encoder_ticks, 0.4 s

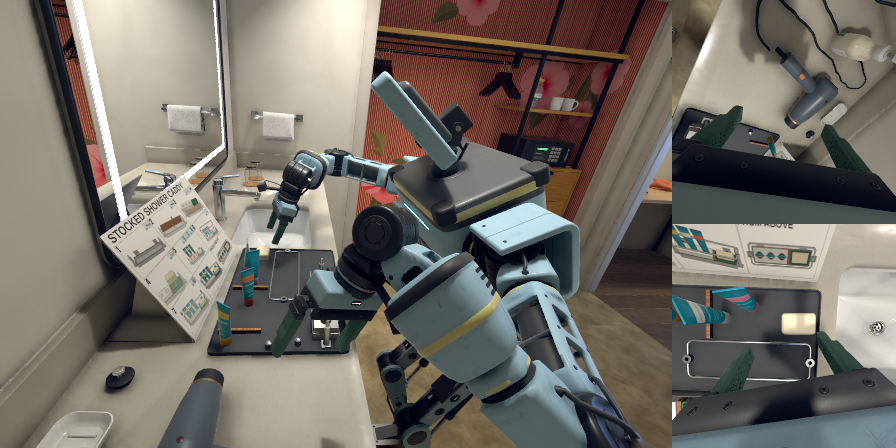R joints 119 48 -87 113 -105 85 53, 538 -212 112, 35 0 -94, 20 -98 7, 88. L joints 92 69 -36 125 -100 104 -21, 461 357 207, 41 0 -91, 85 37 38, 110. Torso joints 406. Base. Camera 509 704 567, -17 -90 -41, -99 15 8
3402,2589,1055,3329,851,3016,2654,88,3089,2828,1638,3466,914,3235,1805,110,406,0,0,2048

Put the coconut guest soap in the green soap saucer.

3363,2620,1027,3293,770,2934,2757,88,3097,2826,1641,3465,918,3241,1805,110,403,0,0,2048
